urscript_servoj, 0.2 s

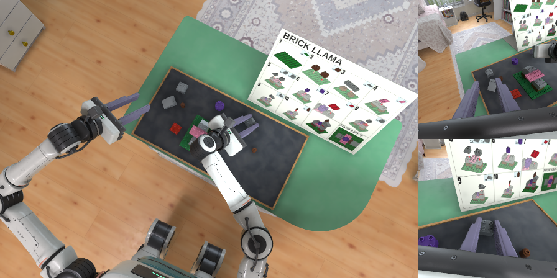R joints 96 -8 -93 49 -134 89 89, 703 -42 833, 66 -40 -63, -52 -85 0, 30. L joints 103 70 -75 104 -91 64 15, 585 298 966, 73 -31 -61, -39 -92 0, 41. Torso joints 136. Camera 418 -13 1877, 16 8 -98, 40 -92 -1
servoj([1.6694, -0.1365, -1.6211, 0.8623, -2.3396, 1.5611, 1.5454]) # right
rq_move(195) # right
servoj([1.8039, 1.2174, -1.3177, 1.8153, -1.5876, 1.1219, 0.2585]) # left
rq_move(173) # left
set_torso([0.136])

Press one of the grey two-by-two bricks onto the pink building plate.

servoj([1.6861, -0.1422, -1.6122, 0.8530, -2.3310, 1.5706, 1.5304]) # right
rq_move(253) # right
